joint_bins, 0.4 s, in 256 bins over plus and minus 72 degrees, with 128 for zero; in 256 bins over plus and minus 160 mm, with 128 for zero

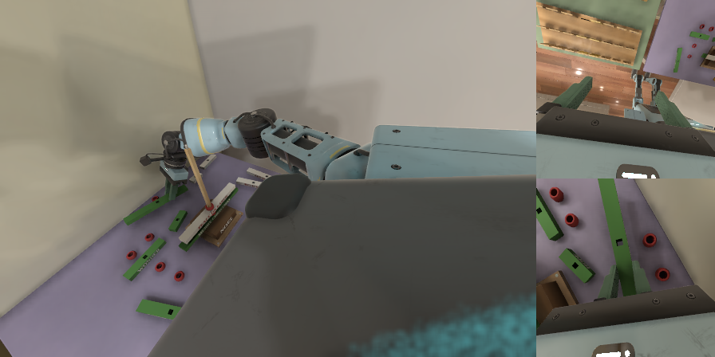R joints 106 35 -99 47 -59 61 -71, 672 -287 42, 14 45 -88, 96 -30 0, 24. L joints 23 140 34 89 143 -108 26, 372 344 548, 0 0 -100, 0 -100 0, 110. Torso joints 403. Base. Head -63 45. Camera 153 -72 551, 32 -63 -71, -89 -46 0

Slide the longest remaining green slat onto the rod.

154 147 115 173 109 123 190 27 128 128 128 128 128 128 128 255 128 128 128 128 128 128
